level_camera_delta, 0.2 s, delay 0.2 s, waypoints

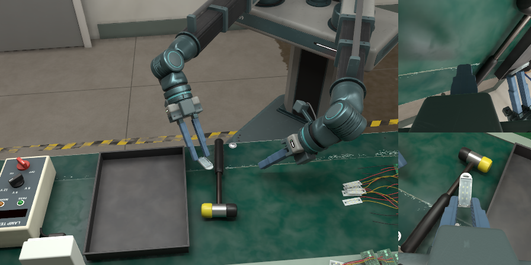R -27 721 706, 32 67 -67, -90 -1 -43, 19. L 131 743 685, -61 76 22, -75 -45 -48, 0. Camera 789, -3 68 74, 100 4 0

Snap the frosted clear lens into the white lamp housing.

R409513483502500501497 L500500500500500499500
